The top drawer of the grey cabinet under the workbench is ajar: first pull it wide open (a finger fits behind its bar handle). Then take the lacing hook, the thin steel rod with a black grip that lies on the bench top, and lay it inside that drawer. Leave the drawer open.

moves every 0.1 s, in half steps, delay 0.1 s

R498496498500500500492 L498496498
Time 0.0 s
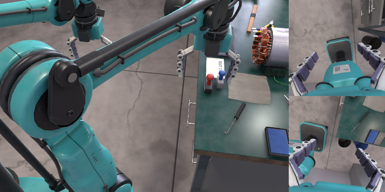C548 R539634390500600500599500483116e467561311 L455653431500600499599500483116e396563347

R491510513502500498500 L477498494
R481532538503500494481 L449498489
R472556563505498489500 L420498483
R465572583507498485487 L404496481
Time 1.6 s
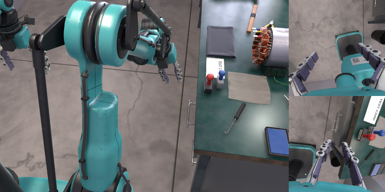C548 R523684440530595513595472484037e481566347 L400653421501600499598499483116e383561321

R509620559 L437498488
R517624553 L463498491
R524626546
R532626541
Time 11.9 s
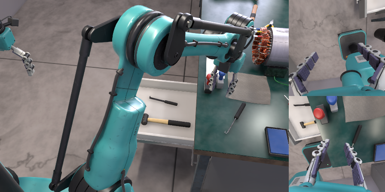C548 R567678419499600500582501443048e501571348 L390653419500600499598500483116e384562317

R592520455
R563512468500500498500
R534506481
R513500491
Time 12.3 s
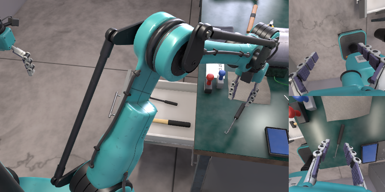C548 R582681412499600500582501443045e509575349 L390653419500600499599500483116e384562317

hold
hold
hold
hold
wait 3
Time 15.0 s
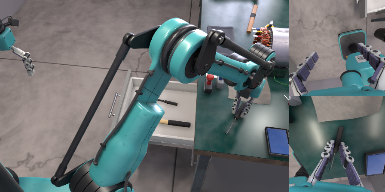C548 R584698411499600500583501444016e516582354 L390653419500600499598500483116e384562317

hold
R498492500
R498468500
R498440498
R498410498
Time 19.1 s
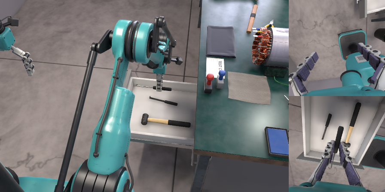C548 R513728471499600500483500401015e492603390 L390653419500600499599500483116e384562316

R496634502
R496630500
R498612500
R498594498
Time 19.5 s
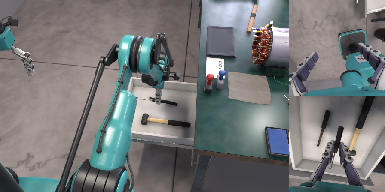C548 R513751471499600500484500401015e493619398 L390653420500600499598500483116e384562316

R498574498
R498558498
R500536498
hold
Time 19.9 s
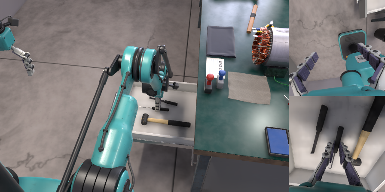C548 R512764471499600500484500401015e494631401 L390653419500600499598500483116e384562316

hold
R500498498
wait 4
R502498500
hold
hold
hold
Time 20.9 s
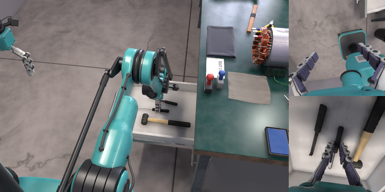C548 R513765471499600500484500401015e494634401 L390653419500600499598500483116e384562316

R500498500500500500519
hold
hold
hold
R500492498
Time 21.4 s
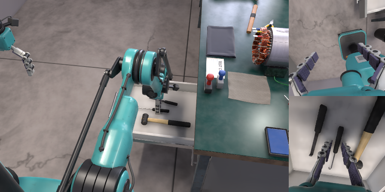C548 R513766471499600500484500401034e494634401 L390653420500600499598500483116e384562316

R500466498
R498434498
R498402498
R498382498
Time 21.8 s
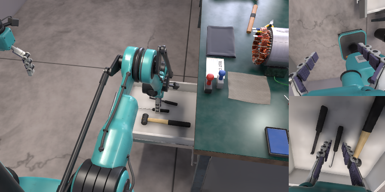C548 R513761471499600500484500401034e494630401 L390653420500600499598500483116e384562316

R500374498
R502372498
R502378498
R502394498
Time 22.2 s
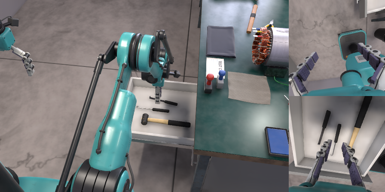C548 R513742471499600500484500401034e493615396 L390653419500600499598500483116e384562316

R500426500
hold
hold
hold
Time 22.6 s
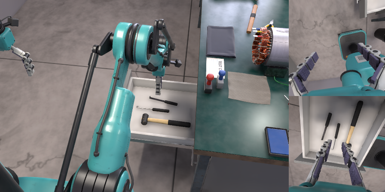C548 R513728471499600500484500401034e492605391 L390653419500600499598500483116e384562317

R500496498
hold
hold
hold
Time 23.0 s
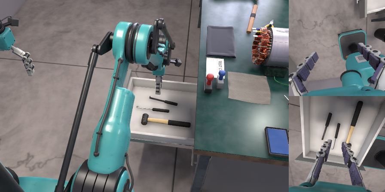C548 R513728471499600500484500401034e492605391 L390653419500600499598500483116e384562316

hold
hold
hold
hold
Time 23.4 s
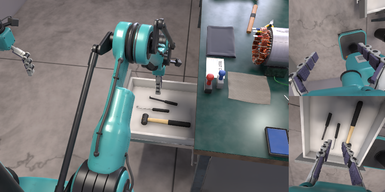C548 R513728471499600500484500401034e492605391 L390653419500600499599500483116e384562316

done
